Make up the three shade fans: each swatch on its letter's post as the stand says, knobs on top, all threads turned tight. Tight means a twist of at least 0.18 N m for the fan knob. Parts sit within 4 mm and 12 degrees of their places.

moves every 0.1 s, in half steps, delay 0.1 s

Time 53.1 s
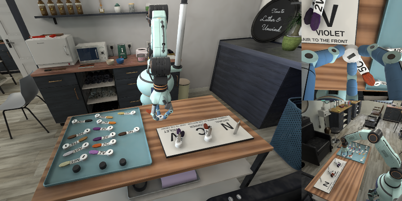C532 R510607388500600501404500529024t500479646i517510646m484510646e509504466

R605486477500536500500t500517492i480486487m518489489
R603486477498536498500t500519491i477484485m521488487
R603486477498536498500t500517492i480486488m518489489
R605484477500536500500
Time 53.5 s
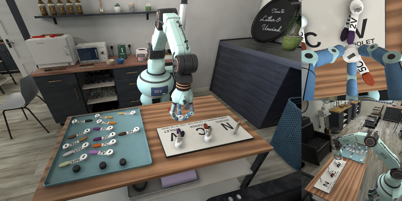C532 R533604383500600500416500554024t500479646i517510646m484510646e519508463

R605486477500536500500
R601488477500536498500
R595488478500534498500
R576490484500526500500t500518491i479485486m520489488
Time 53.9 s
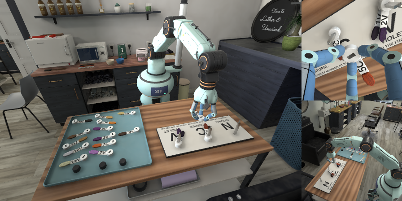C532 R555601378500600501433500575024t500479646i517510647m484510646e530517459

R551492489500518500500t500517492i480485487m518489489
R527496495
hold
R500500498498500500500i480486488
